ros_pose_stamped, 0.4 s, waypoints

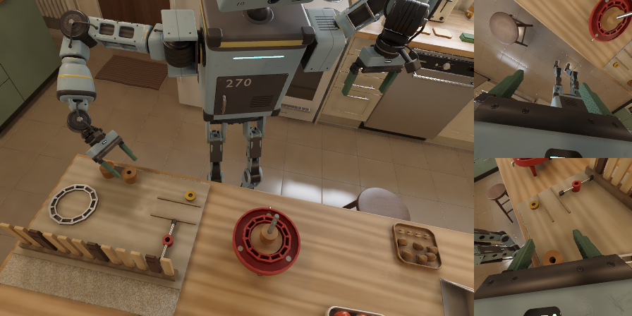R 262 -480 130, 49 59 -64, 77 -64 1, 76. L 352 251 495, 0 0 -100, 0 -100 0, 110. Base. Camera 909 -281 986, -58 19 -79, 20 98 9
right_pose: {position: {x: 0.2615, y: -0.4800, z: 0.1299}, orientation: {x: -0.819, y: -0.386, z: -0.384, w: 0.178}}
right_gripper: {position: 0.0764}
left_pose: {position: {x: 0.3516, y: 0.2509, z: 0.4949}, orientation: {x: 1.000, y: 0.001, z: 0.000, w: 0.001}}
left_gripper: {position: 0.1100}
base: {forward: 0.0000, left: 0.0000, turn_left: 0.000}

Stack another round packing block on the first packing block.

right_pose: {position: {x: 0.1970, y: -0.5705, z: 0.0884}, orientation: {x: -0.822, y: -0.383, z: -0.384, w: 0.174}}
left_pose: {position: {x: 0.3518, y: 0.2507, z: 0.4948}, orientation: {x: 1.000, y: 0.001, z: 0.000, w: 0.000}}
base: {forward: -0.0001, left: -0.0001, turn_left: 0.000}
